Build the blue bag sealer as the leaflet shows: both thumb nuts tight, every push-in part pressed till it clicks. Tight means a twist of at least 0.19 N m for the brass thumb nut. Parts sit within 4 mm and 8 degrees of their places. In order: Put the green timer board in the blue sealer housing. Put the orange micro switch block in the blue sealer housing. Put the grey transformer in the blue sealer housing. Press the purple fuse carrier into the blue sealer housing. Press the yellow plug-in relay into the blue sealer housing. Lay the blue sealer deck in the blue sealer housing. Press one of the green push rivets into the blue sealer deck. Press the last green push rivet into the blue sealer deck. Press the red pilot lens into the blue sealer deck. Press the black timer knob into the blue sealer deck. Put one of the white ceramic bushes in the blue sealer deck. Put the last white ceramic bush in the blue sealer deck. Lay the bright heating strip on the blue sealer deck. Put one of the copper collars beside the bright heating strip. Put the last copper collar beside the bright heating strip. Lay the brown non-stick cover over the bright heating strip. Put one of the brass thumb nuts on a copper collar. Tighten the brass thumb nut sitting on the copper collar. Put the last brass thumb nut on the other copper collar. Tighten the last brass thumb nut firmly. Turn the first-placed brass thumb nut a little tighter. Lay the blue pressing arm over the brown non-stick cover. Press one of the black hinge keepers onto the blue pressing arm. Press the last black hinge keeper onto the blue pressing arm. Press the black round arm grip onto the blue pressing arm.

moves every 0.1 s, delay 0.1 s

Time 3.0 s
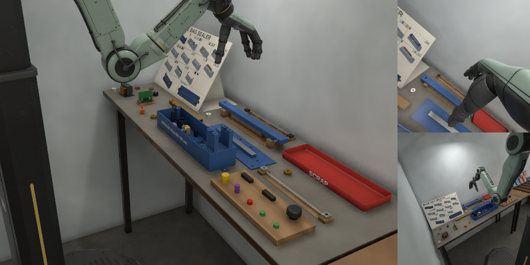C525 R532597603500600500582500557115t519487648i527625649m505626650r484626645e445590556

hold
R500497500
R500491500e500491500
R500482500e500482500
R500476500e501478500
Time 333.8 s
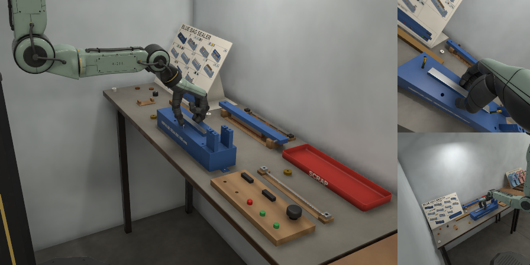C525 R494646584501600499587500549037t519527648i531583650m508582650r487548577e393576529

R500487501t500509499i499496499m500496498r500500501
R500483500t501515498i499493499m500494498r500500496
R500487500t501517497i500492499m500493498r500500496
R500493500t500496501i501501501m500503501r500500502
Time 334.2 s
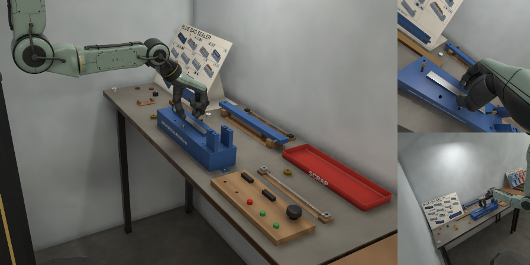C525 R494641584501600499587500549023t520537647i530579649m508577648r487549577e392575529

R500497500t499491502r500500504
Rm500506502
hold
hold
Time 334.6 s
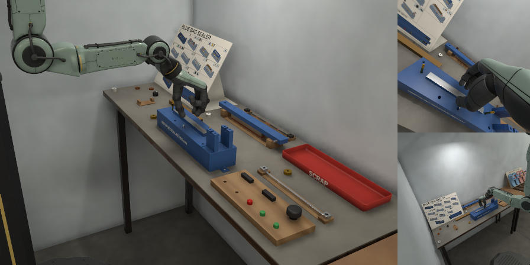C525 R494640584501600499587500549032t519531648i531581650m508582650r487549580e392575529

Rt500498501i499503501m500499500
Rt500490502i498513502m499490493
Rt501479502i497529502m498477474
Rt500466500i495535499m499472452
Rt500466497i492527497m501483451
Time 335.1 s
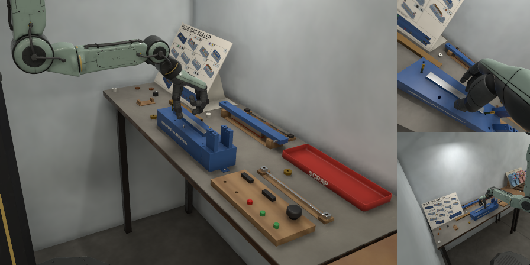C525 R494640584501600499587500549047t520517651i529602653m506564633r487549580e392575529

Ri493514497m501496471
Ri494508498m501498489
Rt500496499m500499495
Ri499502499
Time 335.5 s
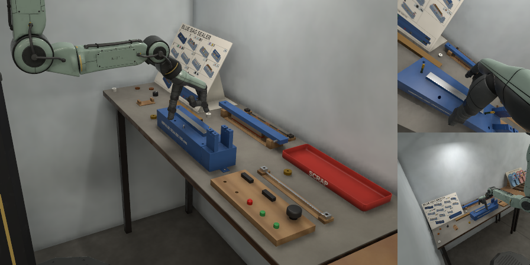C525 R494640584501600499587500549081t519488648i520624649m508552593r487549580e392575529

R503497493t500507501i500498501m500501497
R510490476500503499500t500512501i500495501
R516485462501505499500t501514501i500493501
R517484457501506499500t500512500i500490500
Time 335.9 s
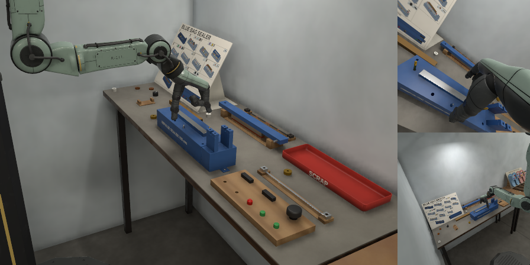C525 R497637577502600499589499546071t519496649i520620650m508552590r487549580e391575529

R518484456500506499500t500511500i500490500
R518485457499506500500t500509499i500490500
R519487457499506500500t500510493i499490499
R519492456500505499500t501512485i500489493
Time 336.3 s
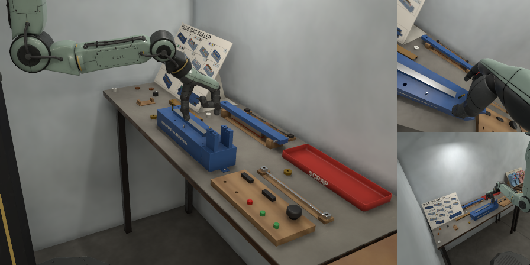C525 R505630558502600500592498538051t520509648i520607650m508552590r487549580e392576532

R519496455500505499500t502511482i501489488
R518499454499506500500t501506488i502490484
R519500454499507499500t501505494i502491487
R519503455499506499500t501507497i502491492
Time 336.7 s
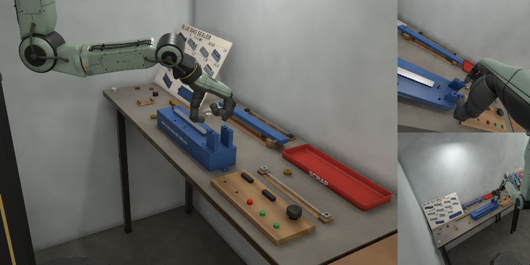C525 R514628538503600501595496531031t521522631i521592635m508552590r487549580e398576533

R519507456499506499500t501507498i502491497
R519510456500506499500t501508499i501494499
R518512456500506499500i500495500
R518514456499506499500t500502500i500496500
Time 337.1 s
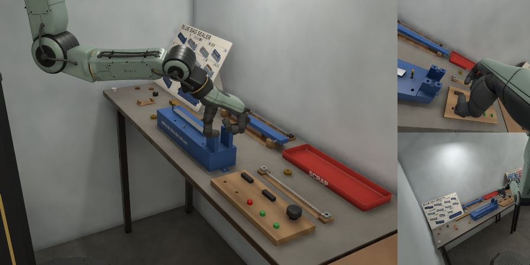C525 R522632518505600501597495522018t522531628i523582630m508552590r487549580e408576531

R518514457499506499500
R518514457499506499500t499501500
R518514457499506499500t500498500
R518514457499506499500t500502499i500497499m500500499r500500499
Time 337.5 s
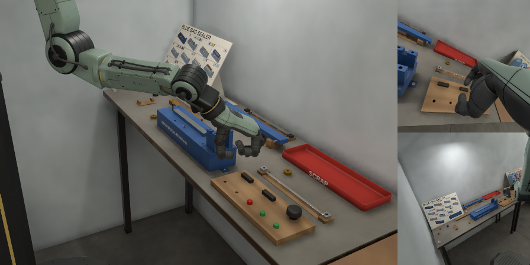C525 R531638498506600501599494513014t522532629i523579630m508552590r487549580e419574525

R518514457499506499500t500501500i500500501m500500501r500499500
R518514457499506499500t500502500i500498500m500500499r500500499
R517513459499505499500i500501501m500500501r500500501
R515511464500505499500i500501500
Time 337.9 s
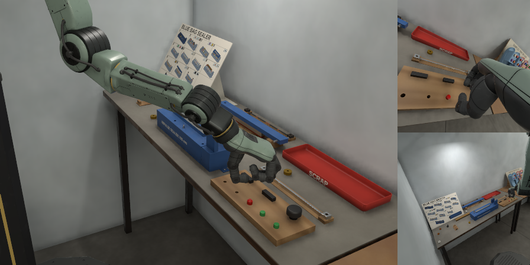C525 R539645479507600501600493505012t522533628i523577631m508552589r487548579e431570516

R512509471500504499500
R509506480499503499500
R505503490
hold
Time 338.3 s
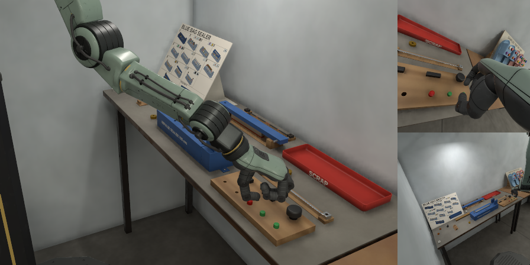C525 R544648468508600501600492500013t522534628i523579631m508552590r487548580e441564507

R500500500
hold
hold
R500501500
R500507500e500507500
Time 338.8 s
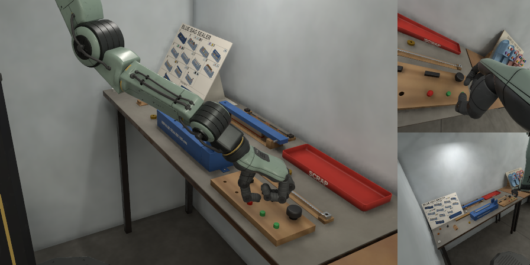C525 R544648467508600500600492499013t522534628i523579631m508552590r487548580e441563506

R500513500e500515501
R500516501e499518501
R500511500e500513501
R500504500
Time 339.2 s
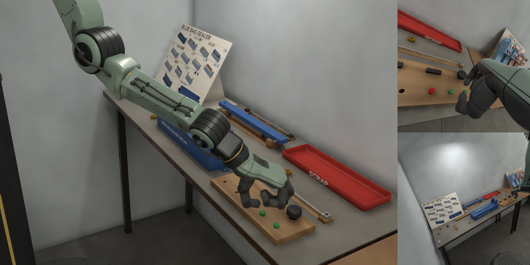C525 R544653467508600500600492499013t522534628i523579631m508552590r487548580e441568506

hold
hold
hold
hold
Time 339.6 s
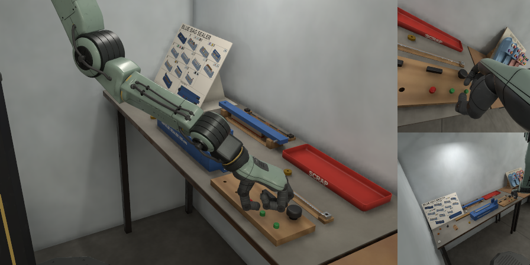C525 R544654467508600500600492499013t522534628i523579631m508552590r487548580e441570506

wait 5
R499508507
R498516514
R498517513500500501500
R500513507
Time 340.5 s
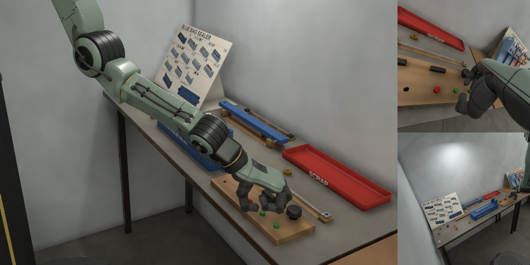C525 R543658470508600500600492499013t522534628i523579631m508552590r487548580e441570507

R501509503
R500507501
hold
R499501500
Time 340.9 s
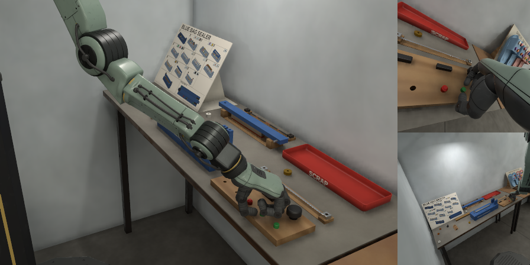C525 R543663472507600500600493499013t522534628i523579631m508552590r487548580e443569507

Rt500501501i500498500
Rt500504501i501495500
hold
Ri501495500
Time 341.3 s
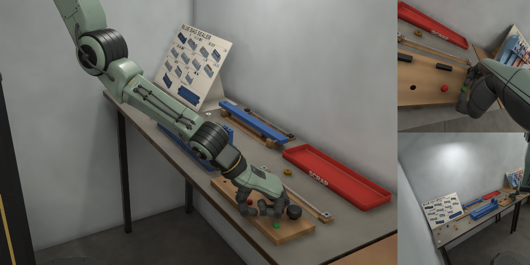C525 R543663472507600500600493499011t522535628i523577631m508552590r487548580e443569507

Rt500502500i500495500
Ri500495500
Rt500502500i500495500
Rt500502501i501495500
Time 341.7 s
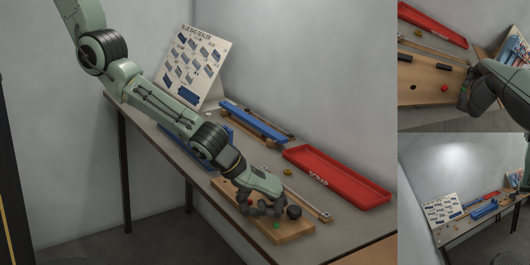C525 R543663472507600500600493499004t522539628i524571631m508552590r487548580e443569507

Rt500500501i500499500
Rt500501499i500498498m500500499r500500499
Rt500503498i500496497m500499496r500500496
hold
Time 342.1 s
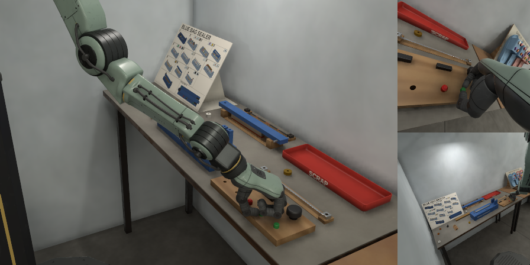C525 R543663472507600500600493499002t522539629i524569631m508552590r487548580e443569507

Rt501504499m500500496r500500496
Ri501496499m500500496r500500497
Rm500500496r500500497
Rm500500496r500500497
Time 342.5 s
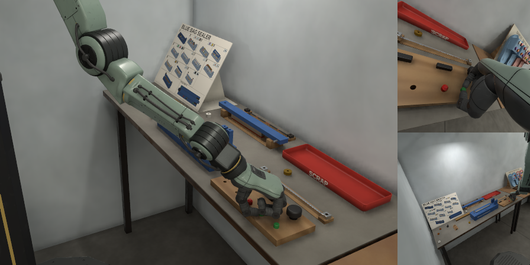C525 R543663472507600500600493499001t522540628i525568630m508552585r487548575e443569507

Rm500500496r500501497
R500500500
R500497500m500500496r500501497
R500493500
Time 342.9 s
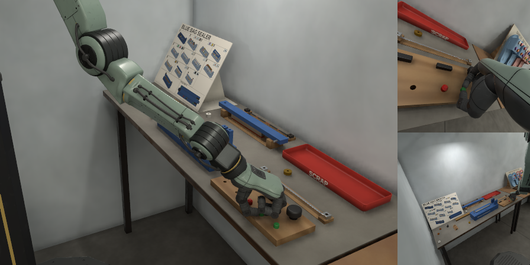C525 R543663472507600500600493499001t523540628i525568631m508552580r487549572e443569507

R500491500m500501497r500501497
R499490501
R499483503
R498476507m500501499r500501499
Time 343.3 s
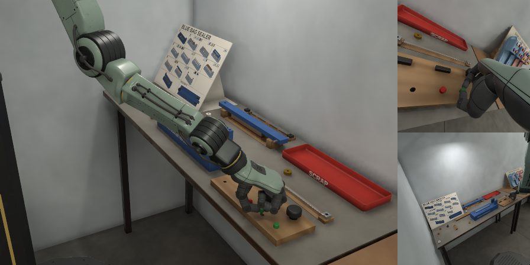C525 R543659472507600500600493499001t523540628i525568631m508553576r487550568e441570508

R493477520
R487481533
R484483541
R483483545
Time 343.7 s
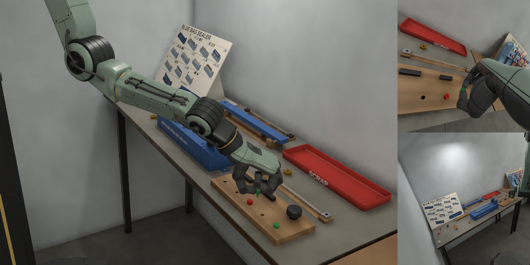C525 R540650480507600500600493499002t523540628i525568631m508554576r486551568e432576516

R482483546
R482483547501499500500
R482482547
R482482547
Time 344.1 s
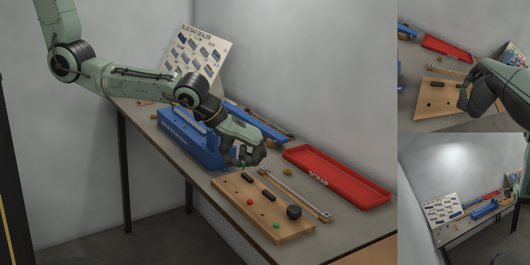C525 R532641500508600500600492499002t523540628i525568631m508554576r486551568e417580526

R482483547
R482483547501500500500
R482485547
R482487548
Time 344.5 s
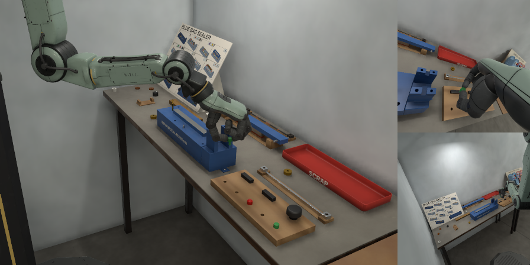C525 R524633521508600500600492499002t523540628i525568631m508554576r486551568e404582532

R482492548
R481498549
R481501550
R481503549
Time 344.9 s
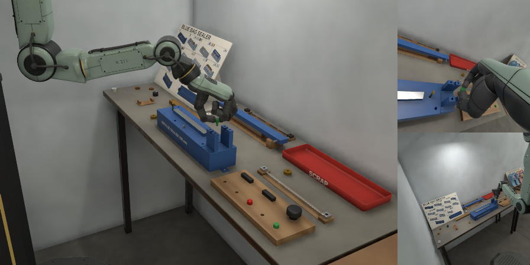C525 R515630542508600500600492499002t523540628i525568631m508554576r486551568e395582533

R481504549
R481505549
R481505549
R481505549500500500500
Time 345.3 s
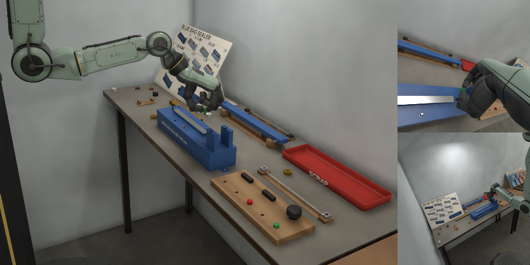C525 R507631563509600499600491499002t523540628i525568631m508554576r486551568e391582529

R481505549
R481505549501499500500
R481505549
R482505549
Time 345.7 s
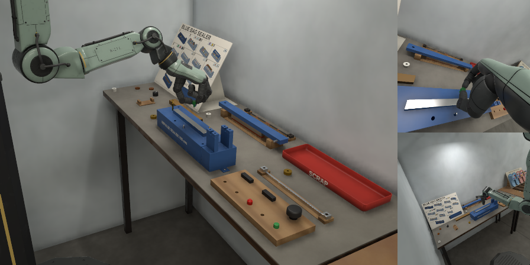C525 R498633585510600499600490499002t523540628i525568631m508554576r486551568e395582528

R481505549
R481504549
R483506546
R484508541
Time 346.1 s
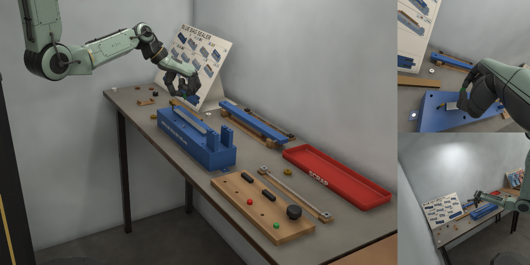C525 R489635607510599499599490499002t523540628i525568631m508554576r486551568e402582534

R489514528
R495521512
R499521503
R500515499
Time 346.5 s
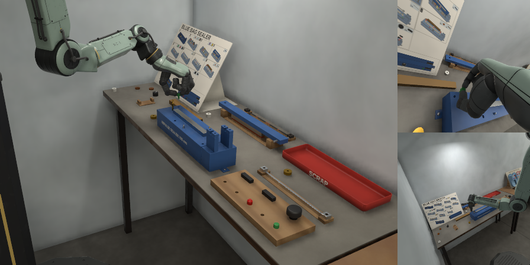C525 R484641619510600499600490499002t523540628i525568631m508554576r486551568e405582541

R500508499
hold
hold
hold
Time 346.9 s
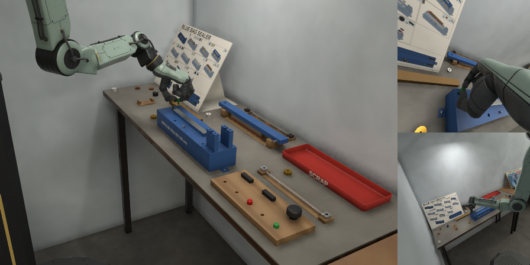C525 R484646619509600500600491499002t523540628i525568631m508554576r486551568e406582542

hold
R501502499499500503500
R502504499497500506500
R502504500497500506500
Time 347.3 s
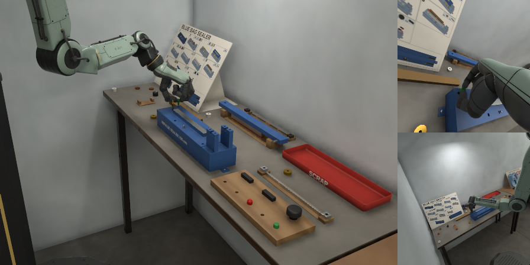C525 R484646619506600499600494500002t523540628i525568631m508554576r486551568e406582542

R501502500498500505500
R500502500
R500503500
R500504499
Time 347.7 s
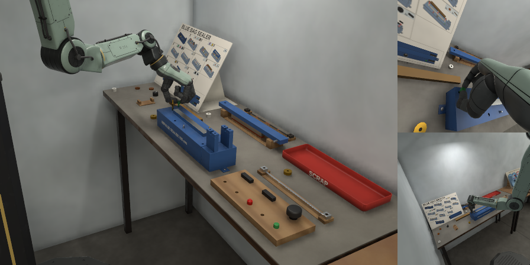C525 R485648619500600496600500500002t523540628i525568631m508554576r486551568e408581545

R500504500
R500504500
R500503500
R500502500
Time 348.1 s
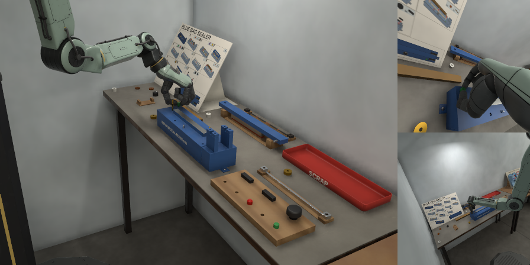C525 R485650619501600496600499500002t523540628i525568631m508554576r486551568e408581545

hold
hold
hold
hold
R500501500t501502499i500498499
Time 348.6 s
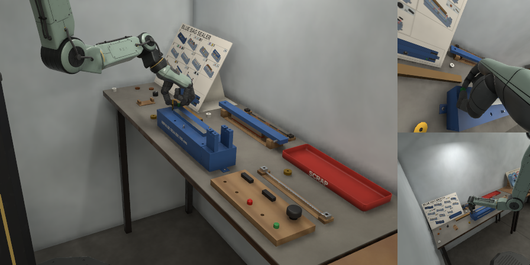C525 R485650619501600496600499500002t523540628i525568631m508554576r486551568e408581545

R500502500t500500501i500499500
R500502500t500499500i500501500
hold
Rt500499499i500502500
